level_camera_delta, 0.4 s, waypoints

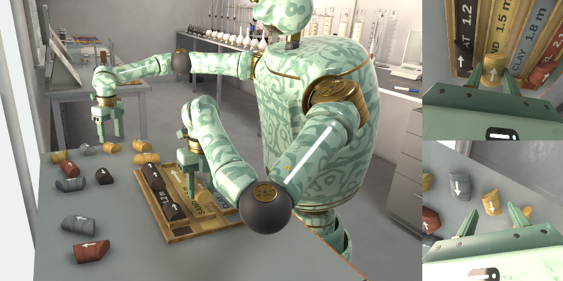R -356 467 1138, 0 100 -1, 49 1 87, 66. L -15 455 748, 1 100 0, 92 -1 40, 41. Base. Camera 526, 1 39 92, 100 -2 0

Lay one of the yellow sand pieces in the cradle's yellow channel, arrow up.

R500504499500500500500 L500504500500501500492 B500500500
